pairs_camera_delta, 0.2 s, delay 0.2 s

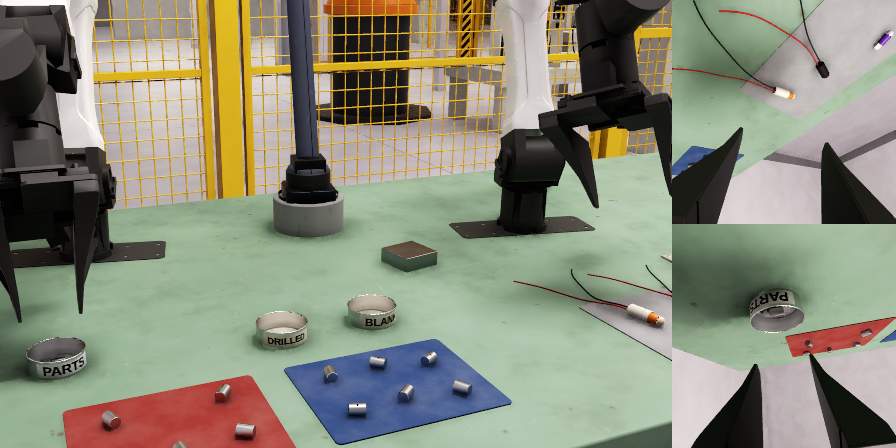R -253 71 672, 27 88 -40, 92 -11 38, 48. L 314 -35 808, 1 98 -22, 81 -14 -57, 75. Camera 337, 0 -95 -31

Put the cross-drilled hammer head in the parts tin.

R: position x=-10 y=-54 z=+7 rotation rx=-0.7 ry=+0.4 rz=+0.1 grip=+12
